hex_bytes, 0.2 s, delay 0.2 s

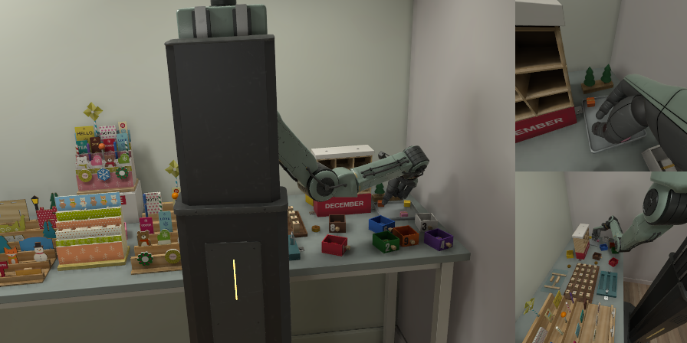R 429 713 1674, -41 88 22, 56 6 83, 0, tips 19 42 148, 22 71 151, 8 52 89, -13 48 79. Base. Camera 781, -2 33 94, 100 5 0

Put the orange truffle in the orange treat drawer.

82893780F86C77D6DFFE3800800800800800800800800800800800800800800800
